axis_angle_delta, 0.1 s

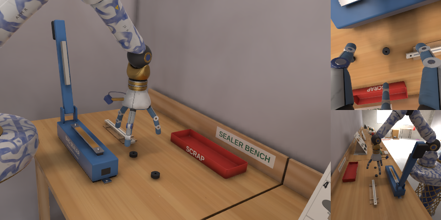R 510 -55 92, -1 0 -100, 71 70 0, 142, tips 0 -81 147, 70 40 147, -70 40 147. Base. Camera 57 -813 490, 57 75 -33, 81 -57 9

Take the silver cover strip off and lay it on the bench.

thumb: 0.0 0.1 0.0; index: -0.1 0.0 0.0; middle: 0.1 0.0 0.0
base: 0.0 0.0 0.0
